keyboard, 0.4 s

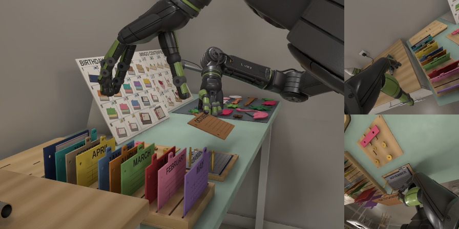R 100 226 987, -6 19 -98, -4 98 19, 0, tips 14 41 124, 17 52 125, 7 45 63, -10 43 56, -22 42 51. L -37 91 559, 0 100 0, 96 0 -29, 96, tips 15 12 123, 21 -106 124, 4 -106 125, -13 -107 122, -28 -104 102. Base. Camera 331, 0 23 97, 100 -2 0

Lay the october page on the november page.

R> a3 f23 w15 k4 e1 l12 thumb 1 0 -1
